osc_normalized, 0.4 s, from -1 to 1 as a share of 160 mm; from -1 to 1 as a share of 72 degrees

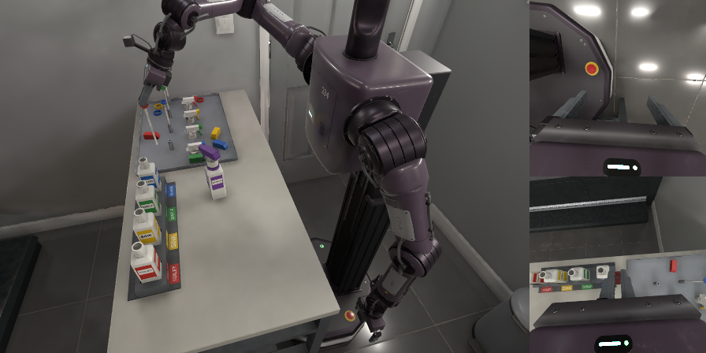R 603 -243 1186, 57 2 -82, 5 -100 1, 10. L -59 280 445, -1 0 -100, 0 100 0, 110. Base. Camera 402 613 1625, -14 -71 -69, -98 20 0

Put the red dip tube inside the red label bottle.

[0.040, 0.708, 0.200, 0.001, 0.001, 0.156, 1.00, 0.000, 0.002, -0.001, 0.000, 0.000, 0.000, -1.00, 0.000, 0.000, 0.000]
